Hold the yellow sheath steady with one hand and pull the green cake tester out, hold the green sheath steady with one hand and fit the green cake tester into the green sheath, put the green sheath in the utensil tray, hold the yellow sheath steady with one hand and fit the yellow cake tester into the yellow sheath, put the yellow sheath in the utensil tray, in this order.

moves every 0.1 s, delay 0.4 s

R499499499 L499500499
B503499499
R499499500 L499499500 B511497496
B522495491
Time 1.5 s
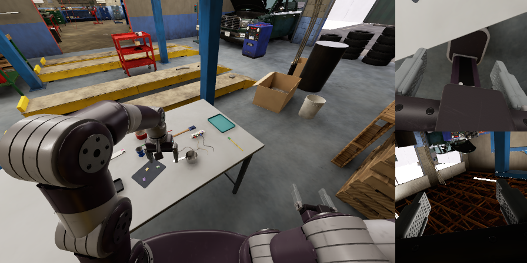C543 R611644316520508598402501520094e602571259 L465630340500600499600500503094e456539280

L500501504 B533493486
B543490482
B551487479
B558485477
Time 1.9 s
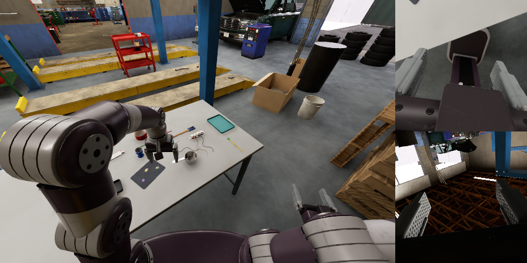C543 R611643317520507598402501520094e602571260 L465630341500600500600500503094e456539281

B562484475
B565484474
B566484473
B565484473
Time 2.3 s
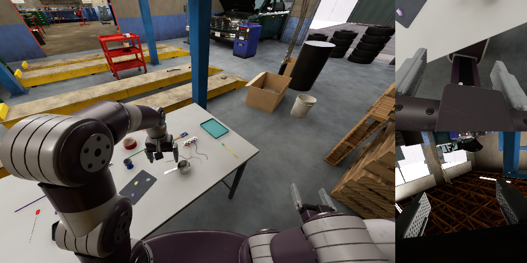C543 R611644317520508598402501520094e603571259 L465630340500600499600500503094e456539281

B562484475
B557486477
B549488480
B541490483
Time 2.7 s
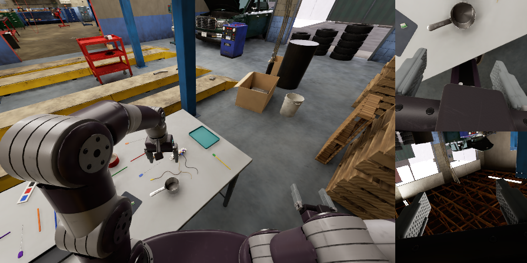C543 R611644316520508598402501520094e602571258 L465630340500600499600500503094e456539280

B531492487
B520495492
B509498496
hold
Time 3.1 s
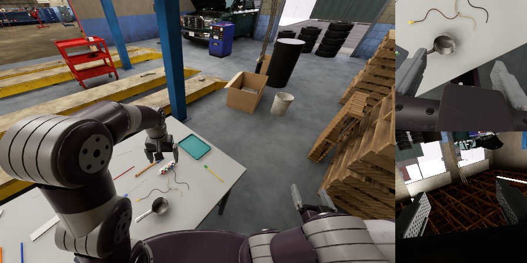C544 R611644316520508598402501520094e601571256 L465630339500600499600500503094e455539276

hold
hold
hold
hold
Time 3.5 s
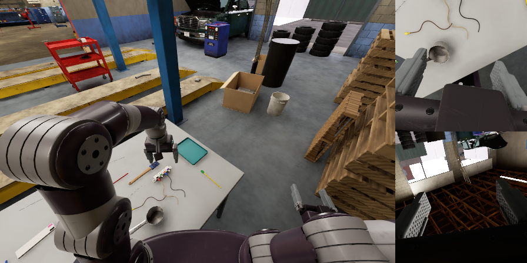C544 R611644316520508598402501520094e602571258 L465630339500600499600500503094e456539279

hold
hold
hold
R492504502498502507460 L505508503501497501460
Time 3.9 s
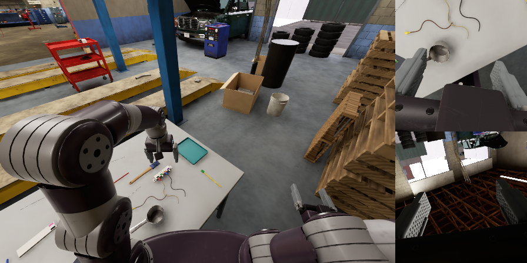C543 R611644316520508598402501520094e602571259 L465630340500600499600500503094e456539280

R486509506496505514460 L512516507501493502460
R484510507495506517460 L515520509501492503472
R483511507495506518481 L515520510502492503500
R483511507495506518500 L514519509502492503500
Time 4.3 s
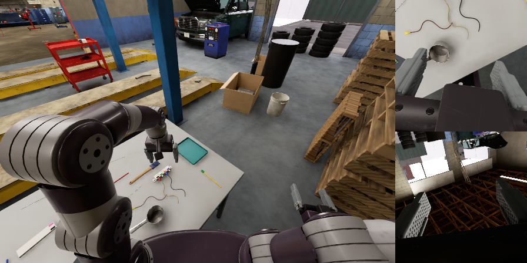C543 R610645317520510597402498521094e602570260 L466631341499600500600501504073e456540282

R482510506494505518500 L515519508502492503500
R482510506495505517500e483491517 L515519508503492502500e507504509
R482510506495506517500e479492518 L515519508503492502500
R481510506495506517500e480492518 L514519508502492502500
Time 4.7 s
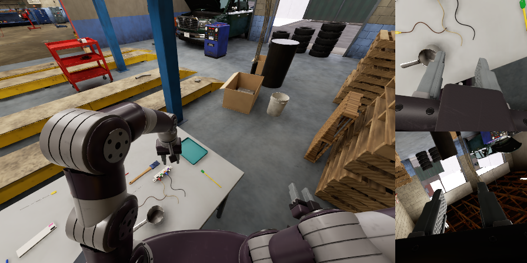C543 R604649319525521595407477529045e600569264 L472639344495600501599505515045e460542287

R481510506495505518500e478491516 L514519509503493502500e507507508
R482510506495505518500e474490514 L515519508503493501500e514510515
R482510506495505517500e477491515 L516519508503493501500
R481510505494505517500e479492514 L515519508503493501500
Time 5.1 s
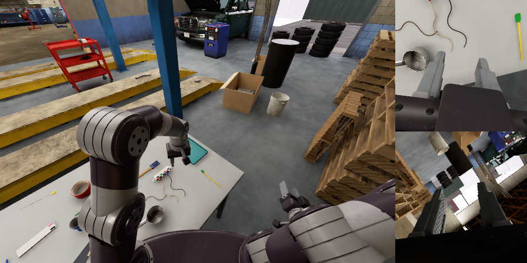C543 R596654323525536590420455541045e593565274 L480648348489599503595509528045e467547296

R481510505494505518500e479492512 L515519508504493501500
R481510506495505518500e478493509 L515518508504493501500e507507505
R481510506495505517500e481495510 L515518508503493501500e515514513
R481509505495506517500 L515519508503493501500
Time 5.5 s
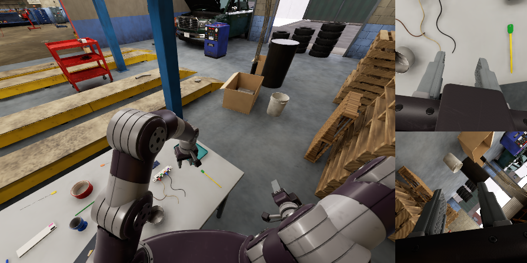C543 R589659325522549584438440550045e583562280 L486656352486599506592510538045e473553302

R481509505495506518500 L516520508504493500500
R481510506495505518500 L515519508504494500500
R480510506495505518500e489498508 L515518508504494500500e508509504
R480509505495505517500 L515519508504494499500
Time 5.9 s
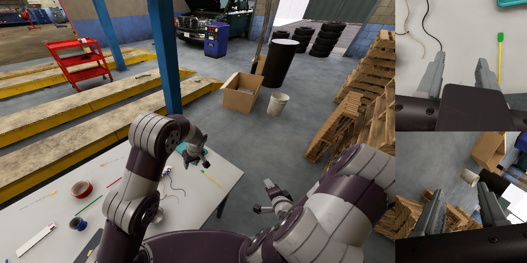C543 R581663328515560579459431560045e576560285 L493665356483598509587510549045e479559307

R479508504495505517500 L516519508504494499500
R480508505495505518500 L515519508503494499500
R480509506495505518500 L516519508503494499500
R480509506495505518500 L516519508504494499500
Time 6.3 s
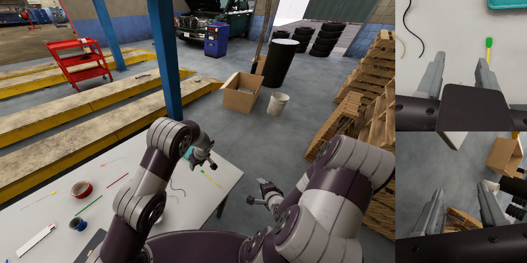C544 R574668331506567574480428567045e572559288 L499672359482598512582508556045e483565310

R480508506495505518500 L515518508504494499500
R480508505495505518500 L515518508504494498500
R480508505496506517500 L514517507504495498500
R480508506495506517500 L509511504503497499500
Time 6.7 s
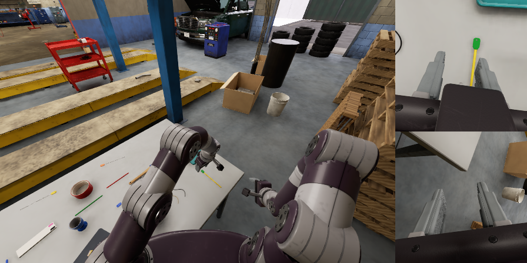C543 R566672333493573568504432573045e571560293 L506681363482597514577505564045e489573314

R479507506495505518500
R479507506496505518500
R480507505496505518500
R480507506495505518500
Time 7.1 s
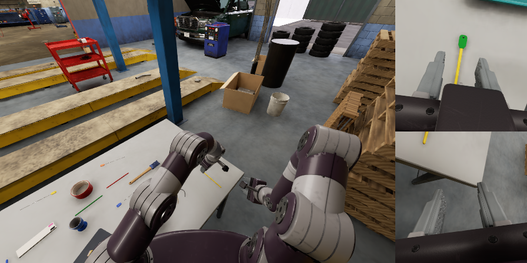C543 R558676336480575564527442577045e571563300 L512689366482597518571501570045e494582316

R480507506495505518500
R480507506496506518500
R481506506496506518500
R480506506495506518500
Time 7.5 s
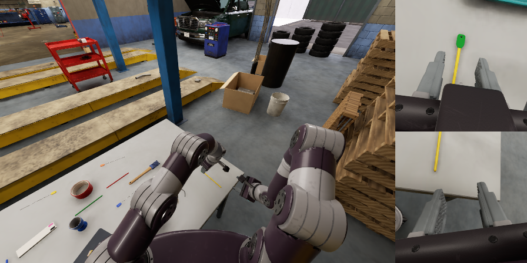C543 R549680339465572560549460577045e572569309 L513689366482597519571500570045e495583316

R481506506495505517500
R481506506496505517500
R482505506496505517500
R488503503498504511500
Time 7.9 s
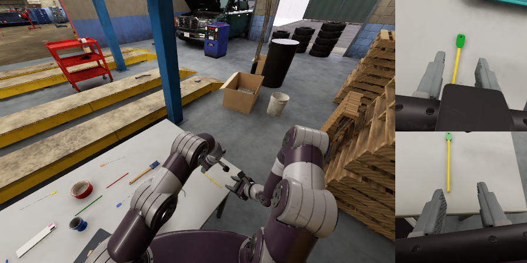C544 R540683342452566558564481575045e572576315 L513689366482597519571500570045e495583316

hold
R499499499
hold
hold
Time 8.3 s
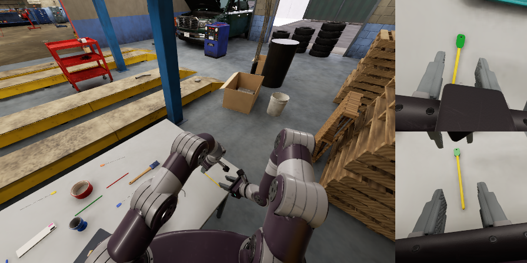C544 R534686345442558558571500570045e572584320 L513689366482597519571500570045e495583316

hold
hold
R499498499 L498498499
hold
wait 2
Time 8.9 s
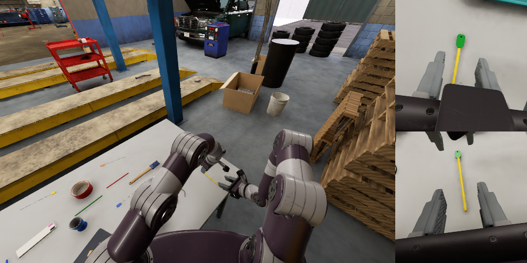C544 R534686345443557559571500570045e572584320 L513689366482597519571500570045e495583316

R493509504500500500480 L494508504500500500486
R488519509 L488518509500499500500
R485523511499499500500 L484523512
R486523511 L485522511
R491519507 L490517507500500500500
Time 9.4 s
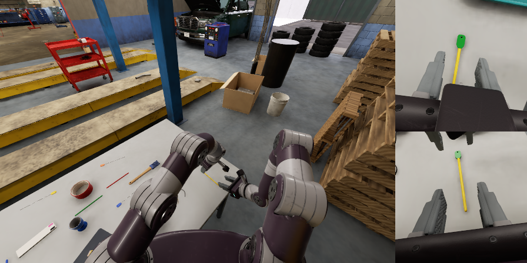C543 R534686345443557559571500570040e571586322 L512689367482597519571500570045e494584317

R495515502 L496514502
R498511499 L499509499
R499508499 L499507499
R499505499 L499505500
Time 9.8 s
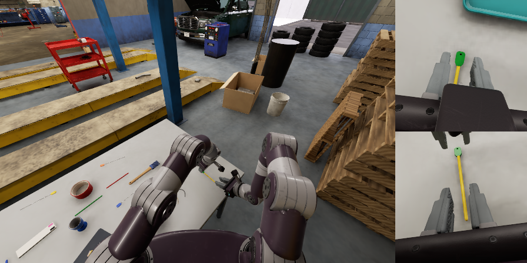C544 R528696350442558557570501571025e565595327 L507698371482597518571500571031e493592321

R499504499 L499504499
hold
hold
R499503500 L499502499
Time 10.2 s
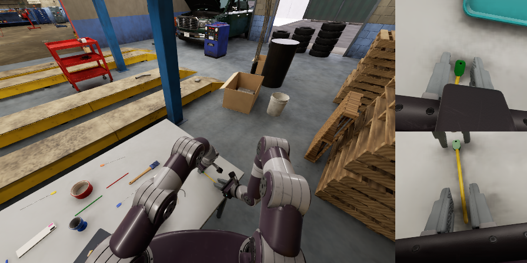C544 R528700350442558557571501571025e565599328 L506702372481597518571500571031e493594322

R499505500
R499506500
hold
hold
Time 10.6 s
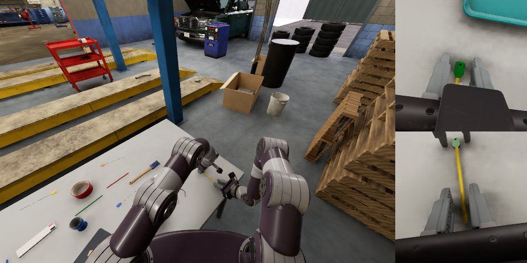C543 R528701350442557558571500571025e565600328 L507703372482597518571500571031e493595322

R499505500 L499501499
R498503501 L499500499500500500469
R497502502
R496500502
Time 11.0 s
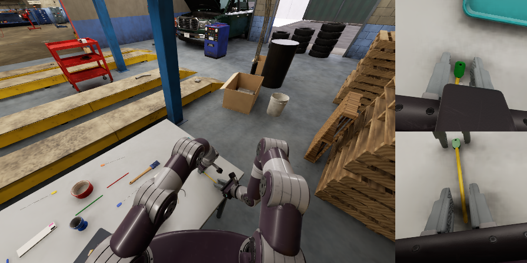C543 R528701351441556558571500571025e565601329 L507703373482597518571500571031e493595323

hold
hold
R498500500500500500475
hold
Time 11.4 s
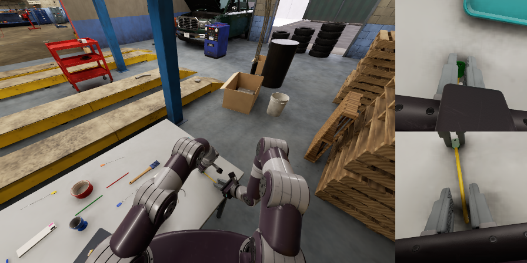C543 R527701351442557558571500571025e564600329 L506703372481597518571500571014e493595323

hold
R498500499
hold
hold
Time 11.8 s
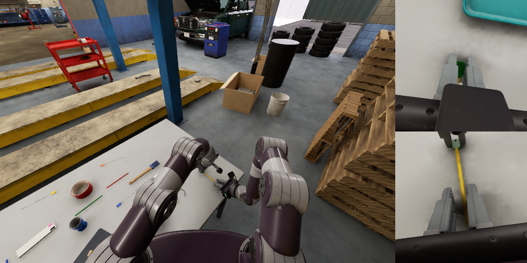C543 R527701351442557558571500571005e564600329 L506703372481597518571500571014e493595322

L498499500
L496499502
L494499505
R499499499 L492498507
R499495499 L489494509
R499489499 L487489511
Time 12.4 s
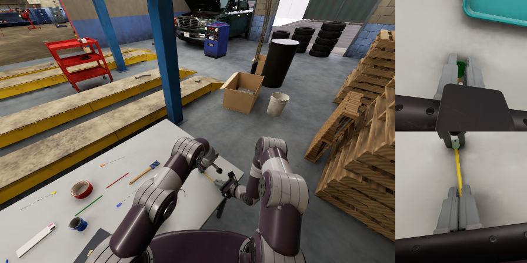C543 R527701351442557558571500571005e563600329 L506703372481597518571500571014e492595322

R499484499 L482485516
R499484499 L477484520
R499489499 L475489523
L474495524
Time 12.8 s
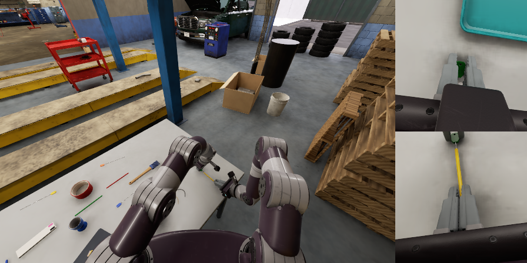C544 R527699351442558558571501571005e563598328 L502701376482597518571500571014e489594324

L475499523
L475499523
L475499523
L476498522
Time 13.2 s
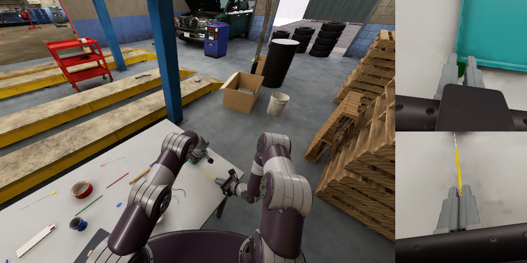C544 R527695351442558558571500571005e563593327 L492697386482597518571500571014e483595328

L484495514
R499501499 L492492506
R500506499 L496489502
R500511499 L497488501
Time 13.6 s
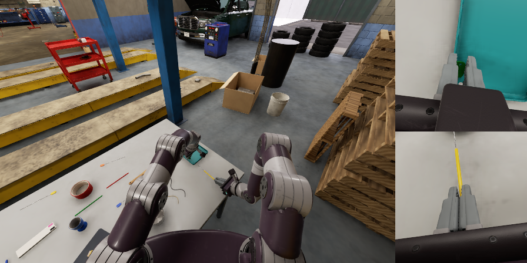C544 R527695351442558558571501571005e563593327 L482696396482597518571500571014e476600331

R500512499 L497488502
R499511499 L497490502
R499507499 L497492501
R500503499 L497493500
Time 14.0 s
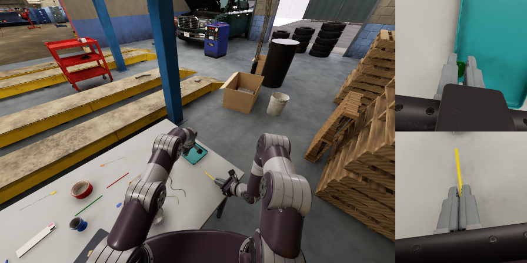C544 R527697351442557558571501571005e563594327 L480693398482597518571500571014e474599332

hold
hold
hold
R499499499500500500519
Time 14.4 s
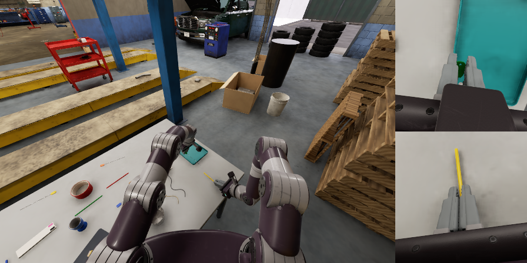C544 R527701351442557558571501571005e564599328 L479690399482597518571500571014e474598331

hold
hold
hold
R499498499 L498496498500500499500
R499490499 L492480495499501496500
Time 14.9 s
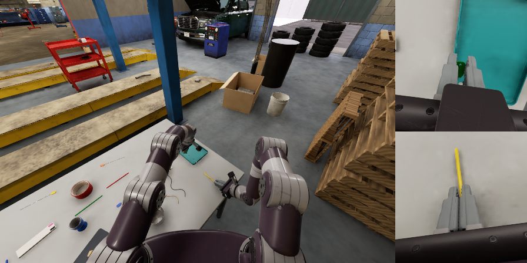C544 R527701351442557558571501571005e564600328 L479689399482597518571500571014e473597331

R499482499 L485464490499503491500
R499477499 L477457485499504486500
R498478499501499499540 L472458481499505484500
R496483504502497497540 L471458480500505484500
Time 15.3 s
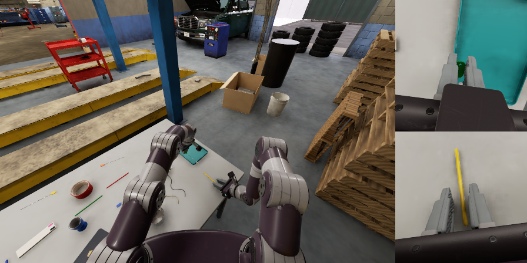C544 R527701351442558558571501571024e564598328 L478688399483597518571500570014e472593331

R494489510504496496540 L472457480503504486500
R492495514506494494516 L473455480506503488500
R491496515507493493500 L474455480508502489500
R490489514507493493500 L474456478509501491500
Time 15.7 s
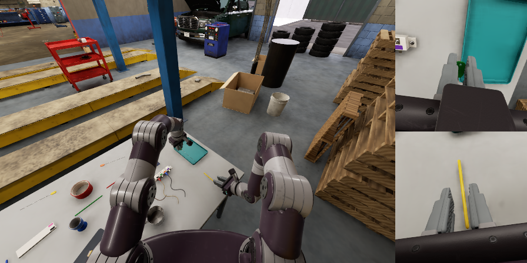C544 R527692351442558557570499571039e562589326 L469671393503598518574485566014e459573324

R490481512507493493500 L474457476511500493500
R489478511507493493500 L473458474512499495500
R488479510507493493500 L472459472513498496500
R488480509507493493500 L472462470514497499500
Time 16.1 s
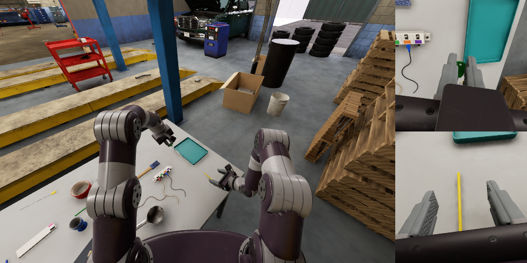C544 R523690357442558557563487577070e557586326 L458653385521594528572466560014e448557310

R488482508508493493500 L472465468514496501500
R488484507508493493500 L471467466514494503500
R488487505507493494500 L473471466512494503500
R492491502 L483482477507496503500
